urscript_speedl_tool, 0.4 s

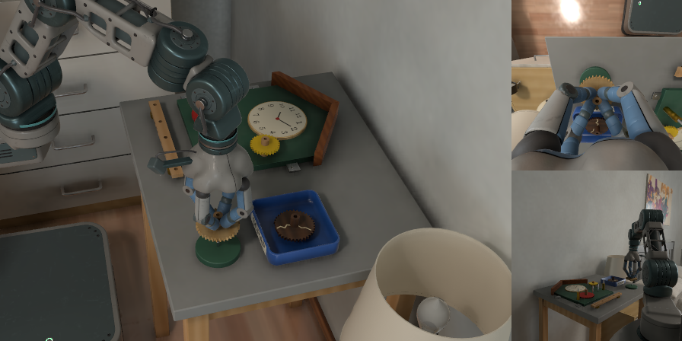R -30 866 834, 0 100 0, 47 0 88, 10, tips 0 -14 157, 15 0 157, 0 15 158, -14 0 157. Base. Camera 937, 3 67 74, 100 -4 0

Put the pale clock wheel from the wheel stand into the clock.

speedl(in_tool([0.086, 0.149, -0.066, 0.00, 0.00, 0.00]), a=5)
rq_move(255)
set_thumb([0.000, 0.000, 0.000])
set_index([0.000, 0.000, 0.000])
set_middle([0.000, 0.000, 0.000])
set_ring([0.000, 0.000, 0.000])
set_base([0.000, 0.000, 0.000])
